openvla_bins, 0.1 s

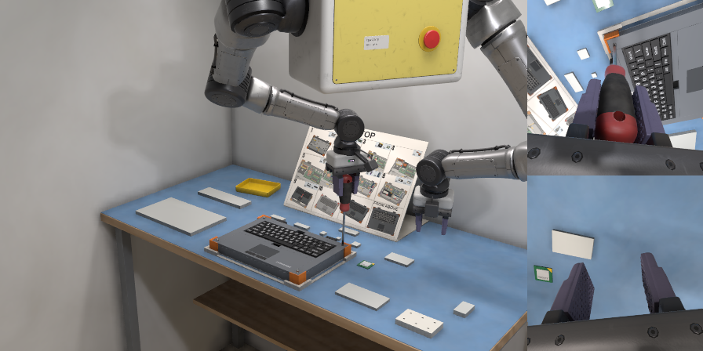R 435 130 1695, 7 87 49, 94 10 -31, 52. L 215 35 1725, 0 94 34, -94 12 -31, 31. Base. Camera 829, -1 -94 -34

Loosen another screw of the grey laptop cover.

128 128 128 128 128 128 141 128 128 128 128 85 112 0 128 128 128
